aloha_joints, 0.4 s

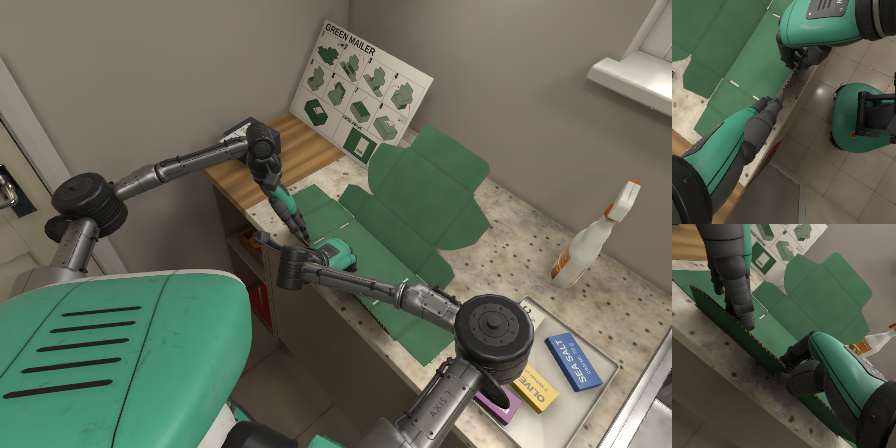R joints 112 25 -106 118 51 -89 110, 484 -20 956, 17 -4 -98, 96 -22 18, 0, tips 17 41 124, 22 54 126, 4 52 124, -12 48 121, -28 49 110. L joints 93 39 -75 88 96 -98 1, 480 146 992, -47 30 -83, -49 69 53, 28, tips 55 -104 74, 27 -144 97, 5 -150 106, -18 -145 97, -40 -123 85. Torso joints 235. Base. Camera 7 -211 1708, 61 24 -76, 42 -90 5
[1.622, 0.688, -1.302, 1.528, 1.678, -1.706, 0.021, 0.29, 0.055, -0.104, 0.074, 0.027, -0.144, 0.097, 0.005, -0.150, 0.106, -0.018, -0.145, 0.097, -0.040, -0.123, 0.085, 1.951, 0.444, -1.858, 2.063, 0.891, -1.558, 1.913, 0.00, 0.017, 0.041, 0.124, 0.022, 0.054, 0.126, 0.004, 0.052, 0.124, -0.012, 0.048, 0.121, -0.028, 0.049, 0.110, 0.235, 0.000, 0.000, 0.000]

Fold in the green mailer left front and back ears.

[1.587, 0.799, -1.274, 1.807, 1.684, -1.658, 0.376, 0.29, 0.055, -0.104, 0.074, 0.027, -0.143, 0.097, 0.005, -0.153, 0.102, -0.018, -0.145, 0.097, -0.040, -0.123, 0.085, 1.970, 0.608, -1.880, 2.233, 0.824, -1.429, 1.786, 0.00, 0.018, 0.072, 0.108, 0.019, 0.033, 0.116, 0.005, 0.045, 0.121, -0.012, 0.044, 0.119, -0.028, 0.049, 0.110, 0.235, 0.000, 0.000, 0.000]
